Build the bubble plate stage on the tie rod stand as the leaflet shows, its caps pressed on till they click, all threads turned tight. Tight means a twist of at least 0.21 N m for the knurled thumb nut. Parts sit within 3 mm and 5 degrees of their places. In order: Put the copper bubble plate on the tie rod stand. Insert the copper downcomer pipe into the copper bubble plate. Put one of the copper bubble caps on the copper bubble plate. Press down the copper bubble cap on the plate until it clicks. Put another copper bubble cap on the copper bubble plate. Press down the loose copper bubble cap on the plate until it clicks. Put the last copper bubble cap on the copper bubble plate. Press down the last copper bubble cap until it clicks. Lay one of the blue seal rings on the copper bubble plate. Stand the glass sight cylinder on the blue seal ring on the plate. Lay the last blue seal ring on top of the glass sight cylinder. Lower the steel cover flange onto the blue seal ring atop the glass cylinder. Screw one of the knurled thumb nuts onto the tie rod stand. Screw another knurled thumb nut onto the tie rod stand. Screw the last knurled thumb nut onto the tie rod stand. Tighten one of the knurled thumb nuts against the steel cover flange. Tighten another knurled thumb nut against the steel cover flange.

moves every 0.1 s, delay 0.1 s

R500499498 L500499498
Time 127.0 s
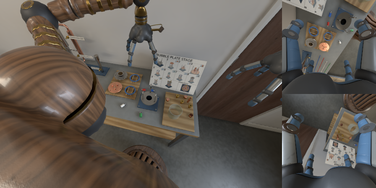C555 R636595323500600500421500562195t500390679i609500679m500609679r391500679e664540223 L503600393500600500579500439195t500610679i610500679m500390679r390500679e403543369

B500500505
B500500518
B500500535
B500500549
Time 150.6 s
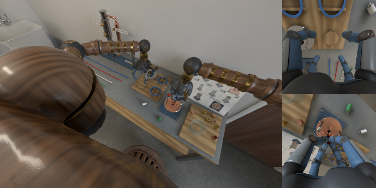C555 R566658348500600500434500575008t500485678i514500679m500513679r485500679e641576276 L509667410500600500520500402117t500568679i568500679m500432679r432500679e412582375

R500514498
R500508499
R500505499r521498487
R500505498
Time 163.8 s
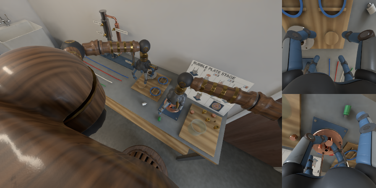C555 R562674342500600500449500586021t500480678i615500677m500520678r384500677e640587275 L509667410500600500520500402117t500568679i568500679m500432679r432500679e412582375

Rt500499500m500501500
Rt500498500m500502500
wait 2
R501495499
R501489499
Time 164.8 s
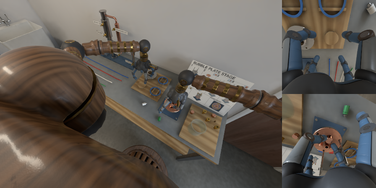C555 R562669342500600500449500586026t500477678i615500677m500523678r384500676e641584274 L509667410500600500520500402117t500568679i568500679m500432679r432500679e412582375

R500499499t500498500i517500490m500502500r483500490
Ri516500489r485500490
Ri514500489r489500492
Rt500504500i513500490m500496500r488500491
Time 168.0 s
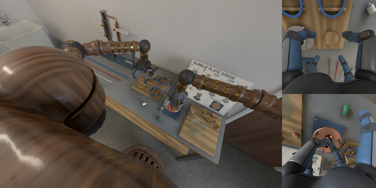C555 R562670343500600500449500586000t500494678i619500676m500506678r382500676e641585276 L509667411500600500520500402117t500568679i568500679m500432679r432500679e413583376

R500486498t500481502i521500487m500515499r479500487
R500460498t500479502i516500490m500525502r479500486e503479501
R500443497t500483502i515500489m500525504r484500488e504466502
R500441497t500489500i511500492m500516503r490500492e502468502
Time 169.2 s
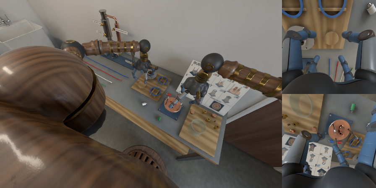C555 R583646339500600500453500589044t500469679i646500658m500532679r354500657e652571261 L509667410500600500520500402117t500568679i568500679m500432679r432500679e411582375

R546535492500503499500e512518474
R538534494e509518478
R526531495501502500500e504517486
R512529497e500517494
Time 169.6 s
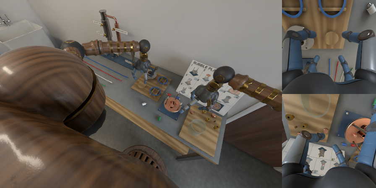C555 R604663335500600500457500590044t500469679i646500658m500532679r354500657e659581246 L509667410500600500520500402117t500568679i568500679m500432679r432500679e411582375

R503523498500501499500e498513500
R500517498e497509503
R500509499
hold
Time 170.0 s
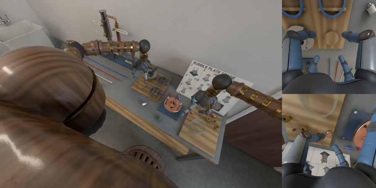C555 R606673335500600499458501591044t500469679i646500658m500532679r354500657e658585246 L509667410500600500520500402117t500568679i568500679m500432679r432500679e411582375

R500500498
hold
hold
hold
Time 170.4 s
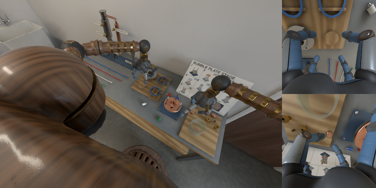C555 R606673335500600500458500591044t500469679i646500658m500532679r354500657e658585246 L509667410500600500520500402117t500568679i568500679m500432679r432500679e411583375

R499506499
R499514499
R500523500
R500528500e495516503
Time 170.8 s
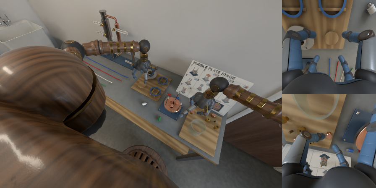C555 R606680335500600499458501591044t500469679i646500658m500532679r354500657e657589247 L509667410500600500520500402117t500568679i568500679m500432679r432500679e411583375

R499526499e496513502
R500519499501500500500e496510503
R500513499
R500509498
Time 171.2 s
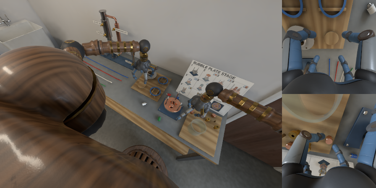C555 R606688335500600500458500591044t500469679i646500658m500532679r354500657e656593247 L509667410500600500520500402117t500568679i568500679m500432679r432500679e411582375

R500504499
R500501499
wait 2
Rt500503500m500497500
Rt500509500m500492500
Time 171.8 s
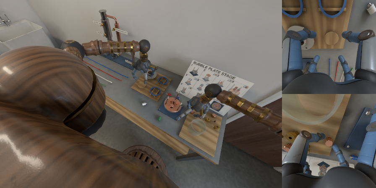C555 R606690335500600500458500591043t500469679i646500658m500532679r354500657e656594247 L509667410500600500520500402117t500568679i568500679m500432679r432500679e411582375

Rt500512500m500488500
Rt500512500m500488500
Rt500502499m500496499
Rt500504497i497500503m500492496r502500502
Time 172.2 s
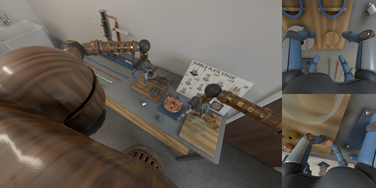C555 R606690335500600500458500591023t500480680i646500658m500522680r354500657e656594247 L509667410500600500520500402117t500568679i568500679m500432679r432500679e411582375

Rt500508494i493500506m500487492r507500506
Rt500510494i493500506m500486492r509500508
Rt500510495i492500506r509500507
Ri492500506m501487493r508500506
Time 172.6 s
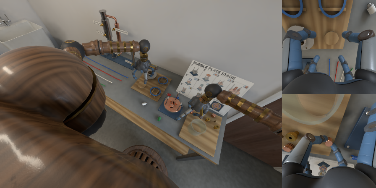C555 R606690335500600500458500591021t500480678i640500663m499521678r359500662e656594247 L509667410500600500520500402117t500568679i568500679m500432679r432500679e411582375

Ri492500506r508500506
Ri492500505r508500505
Ri492500505r507500504
R500498499i493500504r504500502
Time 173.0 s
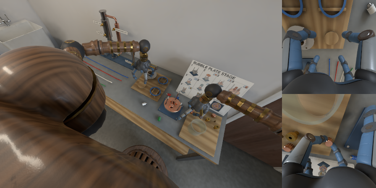C555 R606690335500600500458500591021t500480678i629500670m500521678r371500671e656594247 L509667410500600500520500402117t500568679i568500679m500432679r432500679e411582375

R500490499i493500504r506500503
R500479499i494500503r507500504
R500465499
R497454499500501500500i496500502r505500502e504475504
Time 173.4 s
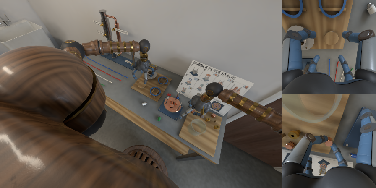C555 R606686336500600500458500591021t500480678i622500674m500521678r377500674e656592247 L509667410500600500520500402117t500568679i568500679m500432679r432500679e411582375

R486450503i496500502e500473512
R474452507e494477521
R466454510499501500500r503500501e489480528
R462455512e486480531
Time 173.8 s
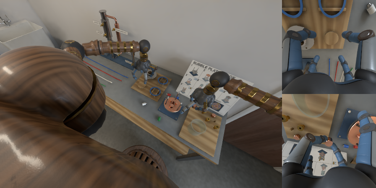C555 R598663338500600501460500591021t500480678i618500677m500521678r382500676e655579254 L509667410500600500520500402117t500568679i568500679m500432679r432500679e411583375

R459457513e482481534
R458461513500501501500e481482532
R463469511
R469481508500501500500
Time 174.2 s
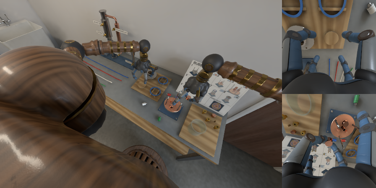C555 R580645345500600500461500592021t500480678i617500677m500521678r384500677e648571267 L509668410500600500520500402117t500568679i568500679m500432679r432500679e412583374

R480504505
R491524503
R498541500e496521503
R500547498
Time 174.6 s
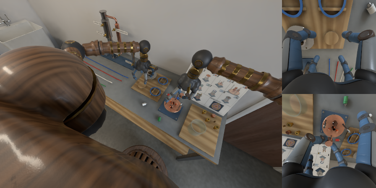C555 R573648347501600500462501592021t500480678i617500677m500521678r384500677e645574272 L509668410500600500520500402117t500568679i568500679m500432679r432500679e412583374

R500540498
R499529498
R500519498
R500512498
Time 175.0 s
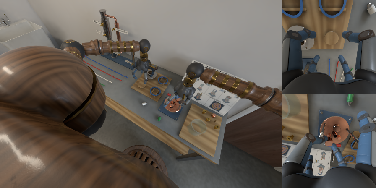C555 R572666347500600499462501592021t500480678i617500677m500521678r384500677e643584272 L509667410500600500520500402117t500568679i568500679m500432679r432500679e411582374

R500505498
R500501498
hold
hold
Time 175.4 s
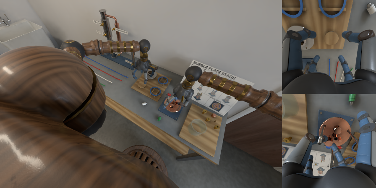C555 R572668347500600500462500592021t500480678i617500677m500521678r384500677e643585271 L509667410500600500520500402117t500568679i568500679m500432679r432500679e411582375

hold
R500502498e498500502
R500505498e498500502
R501507498
R501509498
R500509499
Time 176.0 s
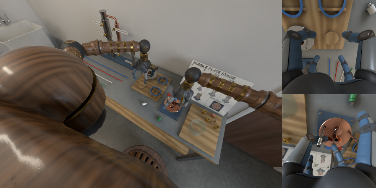C555 R572671347500600500462500592021t500480678i617500677m500521678r384500677e643586271 L509667410500600500520500402117t500568679i568500679m500432679r432500679e412582375

R500508499
R500505499
hold
hold
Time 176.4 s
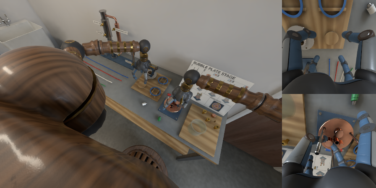C555 R572674347500600500462500592021t500480678i617500677m500520678r384500677e643588271 L509667410500600500520500402117t500568679i568500679m500432679r432500679e411582375

Rt500505498i499500500m501494497
Rt500499500i500501500m500499500
Ri501500500m500501500
Rt500498500i501500500m500501500
Rm500502500
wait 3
R500495499
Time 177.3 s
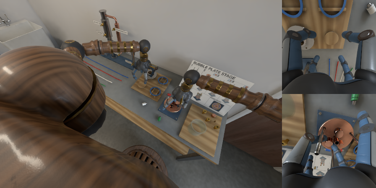C555 R572674347500600500462500592026t500478678i618500677m500523679r384500677e642588271 L509667410500600500520500402117t500568679i568500679m500432679r432500679e411582375

R501489499t500499500i512500493r486500493
R501486499t500498500i515500491r481500490
R500486498i515500491r485500491
R500490498i513500491m500501500r488500491
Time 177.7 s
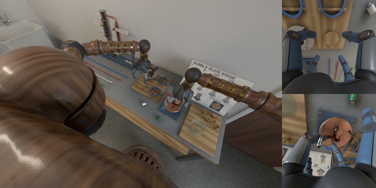C555 R572669347500600500462500592028t500476678i631500669m500523679r368500669e643585271 L509667410500600500520500402117t500568679i568500679m500432679r432500679e411582375

Ri512500491r489500492
Ri510500492
Rr493500495
Ri504500497r496500497
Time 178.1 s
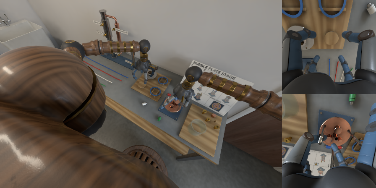C555 R573668347500600500462500592029t500476678i644500659m500524679r356500659e643585271 L509667410500600500520500402117t500568679i568500679m500432679r432500679e411582375

Rt500504500i503500498m500495500
Rr499500499
Rt500504500m500495500
Rt500504500m500495500
Rt500504500m500495500
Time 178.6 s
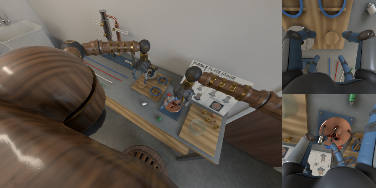C555 R573668347500600500462500592020t500480679i644500659m500520679r356500659e643585271 L509667410500600500520500402117t500568679i568500679m500432679r432500679e411582375

Rt500504500m500495500
Rt500504501m500494500
Rt500504501m500494500
Rt500505500m500494500
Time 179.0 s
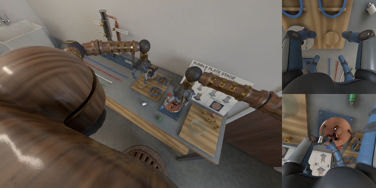C555 R573668347500600500462500592009t500485679i644500659m500514679r356500659e643585271 L509667410500600500520500402117t500568679i568500679m500432679r432500679e411582375

Rt500506499m500494499
Rt500506499m500495499
Rt500502500m500498499
R500500499t500508496i500500499m500487493r500500499
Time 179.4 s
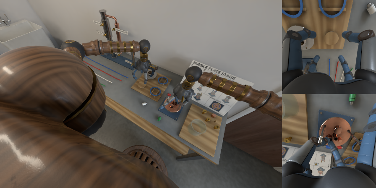C555 R573668347500600500462500592000t500491679i644500659m500508679r356500659e643585271 L509667410500600500520500402117t500568679i568500679m500432679r432500679e411582375

R500502499t500503498i494500505m500493497r506500505
R500505498
R500506498t500503498e498501502
R500509498t500514492m500480487
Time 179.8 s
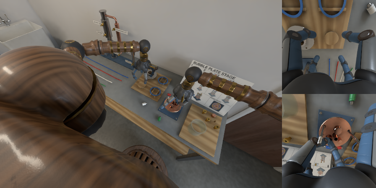C555 R572669347500600500462500592000t500491679i637500665m500506679r363500665e643586271 L509667410500600500520500402117t500568679i568500679m500432679r432500679e412582375

R501513498t500524483i500500499m500466473r500500499
R501515498t500530477i498500501m500459463r502500501
R500517499t500529478i497500502m500460464r503500502
R500518499i499500501r501500501
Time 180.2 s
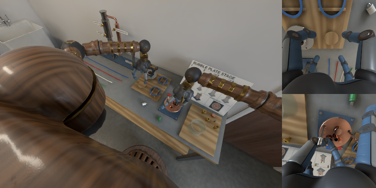C555 R573670348500600500462500592000t500492678i632500669m500505678r368500669e643586272 L509667411500600500520500402117t500568679i568500679m500432679r432500679e412583376

Ri501500500m500460465r499500500
Ri501500499r499500499
hold
Ri497500502r503500502
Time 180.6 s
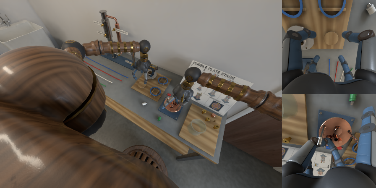C555 R573670348500600500461500592000t500492678i629500671m500505678r371500671e643586273 L509667411500600500520500402117t500568679i568500679m500432679r432500679e412583376

R501512498t500524482i499500500m500465470r501500500
R501503498t500505493i507500495m500488487r493500495
R501485498t500485499i516500488m500519501r484500488e502491500
R500459498t500477502i517500487m500527503r483500487e504476501
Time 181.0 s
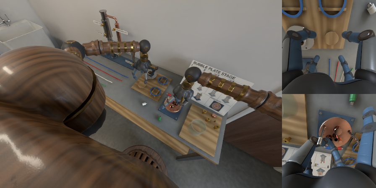C555 R573669347500600499461501592000t500491676i632500669m500505676r368500669e643585272 L509667411500600500520500402117t500568679i568500679m500432679r432500679e412583375

R499441497501501500500t500481503m500525504e504470501
R499441497500503500500t500488502e502471502
R503451497500505500500e502476500
R509466497500508500500e504483497
